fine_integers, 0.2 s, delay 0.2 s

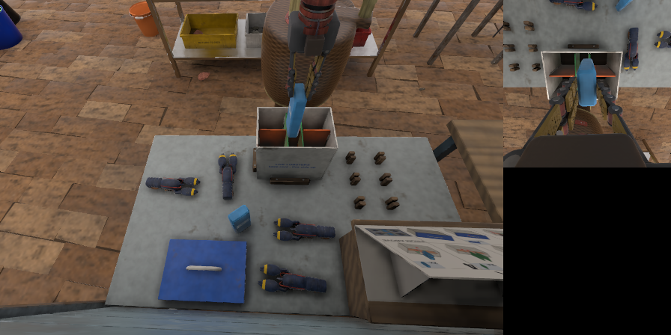R 478 58 397, 0 -1 -100, 33 -94 1, 31. Base. Camera 951 101 821, -44 -18 -88, -32 95 -4
47755,5768,39717,30899,5255,-95,3145,0,0,0

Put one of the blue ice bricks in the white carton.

47701,7554,39543,31138,4461,-127,2172,0,2,1
